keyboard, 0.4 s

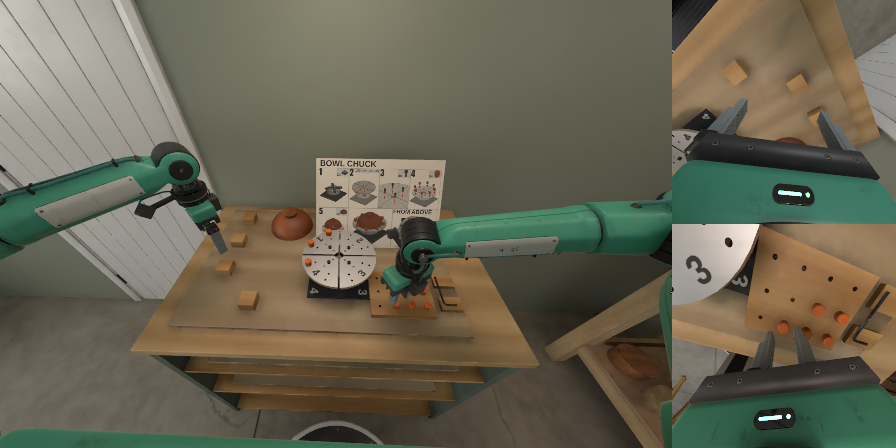R 163 523 307, -1 100 0, 89 0 45, 29. L -323 417 418, 0 100 -1, -69 0 72, 104. Base. Camera 604, 0 66 75, 100 0 0

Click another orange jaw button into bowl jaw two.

R> a1 f20
